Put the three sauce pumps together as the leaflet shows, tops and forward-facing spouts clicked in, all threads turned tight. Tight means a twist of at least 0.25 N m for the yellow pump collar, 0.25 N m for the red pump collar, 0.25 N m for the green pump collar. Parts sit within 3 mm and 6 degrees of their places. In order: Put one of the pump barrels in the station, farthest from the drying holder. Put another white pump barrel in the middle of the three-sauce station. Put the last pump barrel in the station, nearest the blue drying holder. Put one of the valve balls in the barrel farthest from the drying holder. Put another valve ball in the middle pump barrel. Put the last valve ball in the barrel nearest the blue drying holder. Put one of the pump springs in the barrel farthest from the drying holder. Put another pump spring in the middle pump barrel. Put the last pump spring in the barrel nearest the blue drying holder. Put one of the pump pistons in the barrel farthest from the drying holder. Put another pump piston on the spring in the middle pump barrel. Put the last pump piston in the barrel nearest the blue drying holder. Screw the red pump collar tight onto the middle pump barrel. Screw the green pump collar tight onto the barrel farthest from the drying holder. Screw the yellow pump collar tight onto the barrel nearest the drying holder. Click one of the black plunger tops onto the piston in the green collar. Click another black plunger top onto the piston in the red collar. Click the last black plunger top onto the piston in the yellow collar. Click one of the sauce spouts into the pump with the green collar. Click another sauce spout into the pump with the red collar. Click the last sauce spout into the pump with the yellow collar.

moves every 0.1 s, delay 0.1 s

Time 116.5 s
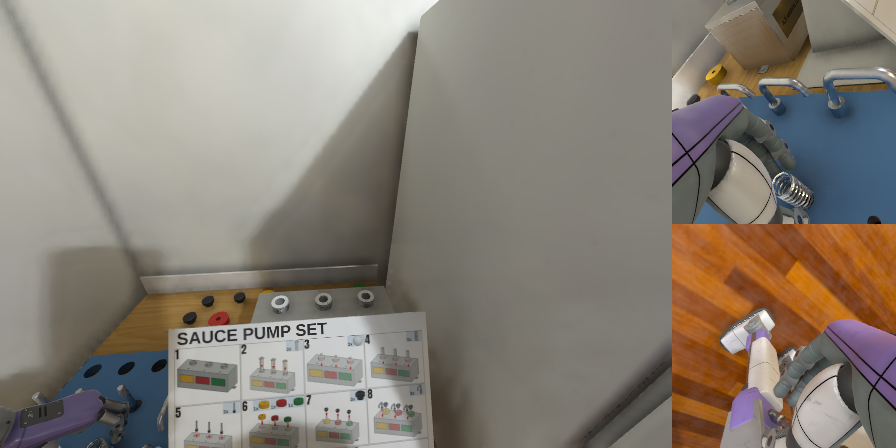C527 R549719188474551582475579444029t515525624i521569625m504569626r488570622e573601168 L399633295500600500434500425034t515478625i523429626m506429625r490460566e377539222

Lt500493498i500504499m500503499
Lt501485495i499507497m499506497r500500497
Lt502476491i498511496m499510495
L500497500i498512496m499511495r500500497
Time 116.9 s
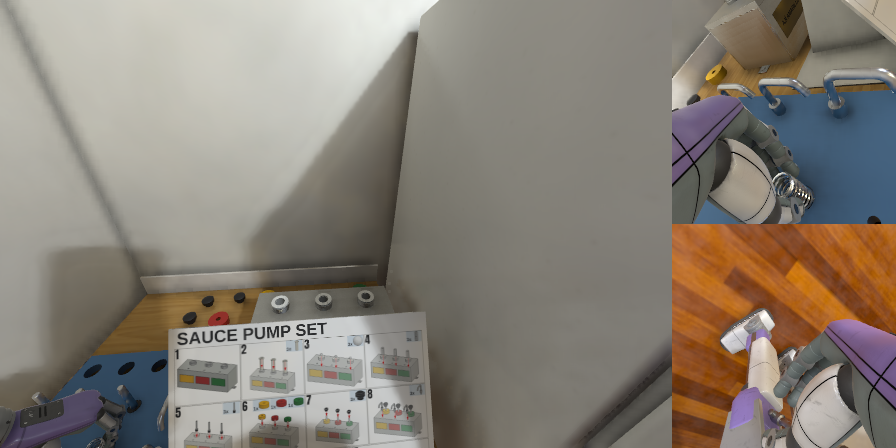C527 R549719188474551582475579444029t515525624i521569625m504569626r488570622e573601168 L399633295500600500434500425015t515468624i524437625m506437625r490460565e377539222

L500491500i498512496r500500497
L501481501t503478492i498513496m500511496
L502469503500501500500r500500497
L506462510500501499500r500499497
